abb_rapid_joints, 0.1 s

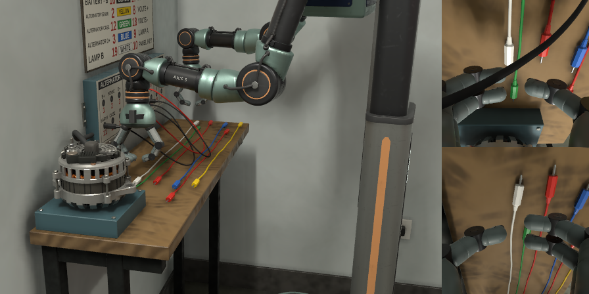R joints 33 6 58 9 -95 160, 567 -282 73, -8 6 -100, -96 -28 6, 17, tips 0 -18 130, 12 17 131, -12 16 130. L joints 11 4 87 -4 -101 7, 465 297 61, -6 14 -99, -99 -15 4, 18, tips 0 18 130, 12 -17 131, -12 -17 131. Torso joints 819. Base. Camera -177 1424 501, 33 -89 -30, -94 -35 1
T_ROB_R: MoveAbsJ [32.7,6.5,57.5,8.6,-94.8,160.3], vmax, fine, tool0;
T_ROB_R: g_MoveTo 17.2;
T_ROB_R: Set_thumb [0.0,-17.7,129.6];
T_ROB_R: Set_index [11.5,16.8,130.6];
T_ROB_R: Set_middle [-11.5,16.4,130.1];
T_ROB_L: MoveAbsJ [10.7,4.1,87.3,-4.4,-101.1,6.8], vmax, fine, tool0;
T_ROB_L: g_MoveTo 17.9;
T_ROB_L: Set_thumb [0.0,18.1,129.6];
T_ROB_L: Set_index [11.5,-17.0,130.8];
T_ROB_L: Set_middle [-11.5,-16.7,130.5];
Set_torso [818.6];
Set_base [0.0,0.0,0.0];

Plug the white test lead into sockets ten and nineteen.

T_ROB_R: MoveAbsJ [37.5,7.7,47.4,11.2,-93.1,165.9], vmax, fine, tool0;
T_ROB_R: g_MoveTo 17.4;
T_ROB_R: Set_thumb [0.0,-17.2,128.8];
T_ROB_R: Set_index [11.5,16.9,130.5];
T_ROB_R: Set_middle [-11.5,15.8,130.2];
T_ROB_L: g_MoveTo 18.0;
T_ROB_L: Set_index [11.5,-17.2,130.9];
T_ROB_L: Set_middle [-11.5,-16.6,130.6];
Set_base [0.0,-0.1,0.0];
